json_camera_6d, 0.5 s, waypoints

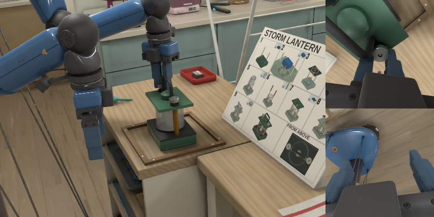R -135 67 817, 9 91 40, 10 39 -92, 94. L 1 -72 1143, 8 91 40, -83 -17 54, 23. Base. Camera 539, -8 -91 -40
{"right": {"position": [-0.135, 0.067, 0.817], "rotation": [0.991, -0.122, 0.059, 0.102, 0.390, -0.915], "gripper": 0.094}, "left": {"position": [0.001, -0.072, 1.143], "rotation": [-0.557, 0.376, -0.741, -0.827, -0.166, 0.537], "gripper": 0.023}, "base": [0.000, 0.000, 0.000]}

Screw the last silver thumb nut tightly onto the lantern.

{"right": {"position": [-0.135, 0.067, 0.817], "rotation": [0.991, -0.122, 0.059, 0.102, 0.390, -0.915], "gripper": 0.094}, "left": {"position": [-0.002, -0.073, 1.145], "rotation": [0.068, 0.399, -0.915, -0.995, 0.100, -0.031], "gripper": 0.035}, "base": [0.000, 0.000, 0.000]}
